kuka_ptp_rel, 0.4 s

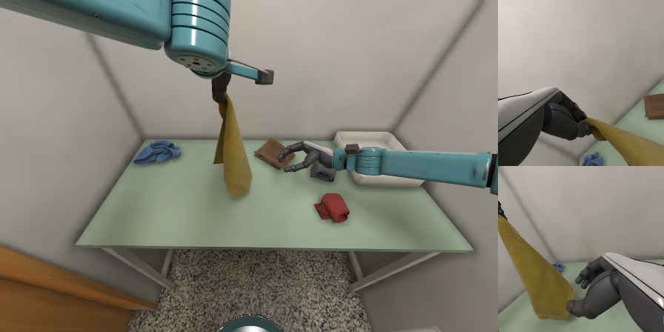R joints 91 58 -114 94 17 21 134, 527 -152 974, -14 90 -40, 99 15 -1, 34, tips 15 22 124, 21 71 126, 4 72 125. L joints 143 10 -119 102 71 -65 92, 556 24 1182, 35 10 -93, -94 7 -34, 0, tips 15 -39 125, 21 -53 126, 4 -47 125. Torso joints 309. Base. Head -5 46. Camera 148 -7 1365, 69 -6 -72, -9 -100 0

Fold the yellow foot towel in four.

R: GRIP(34.6)
